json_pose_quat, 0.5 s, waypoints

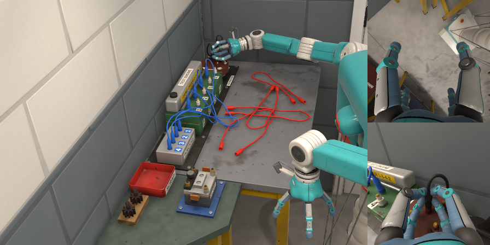R 551 -731 945, 97 19 -16, 2 -71 -70, 14, tips 0 -12 122, 11 0 122, 0 16 123, -16 0 123. L 328 346 984, -1 -1 -100, -1 -100 1, 126, tips 0 73 123, 73 0 123, 0 -73 123, -73 0 123. Base. Camera 528 1243 1881, 8 -83 -55, -100 -4 -9
{"right": {"position": [0.551, -0.731, 0.945], "rotation": [0.306, -0.728, 0.224, -0.571], "gripper": 0.014, "thumb": [0.000, -0.012, 0.122], "index": [0.011, 0.000, 0.122], "middle": [0.000, 0.016, 0.123], "ring": [-0.016, 0.000, 0.123]}, "left": {"position": [0.328, 0.346, 0.984], "rotation": [0.003, 1.000, -0.003, -0.003], "gripper": 0.126, "thumb": [0.000, 0.073, 0.123], "index": [0.073, 0.000, 0.123], "middle": [0.000, -0.073, 0.123], "ring": [-0.073, 0.000, 0.123]}, "base": [0.000, 0.000, 0.000]}

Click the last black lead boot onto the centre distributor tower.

{"right": {"position": [0.550, -0.732, 0.934], "rotation": [0.305, -0.729, 0.224, -0.570], "gripper": 0.000, "thumb": [0.000, 0.008, 0.109], "index": [-0.018, 0.000, 0.101], "middle": [0.000, -0.015, 0.102], "ring": [0.014, 0.000, 0.102]}}
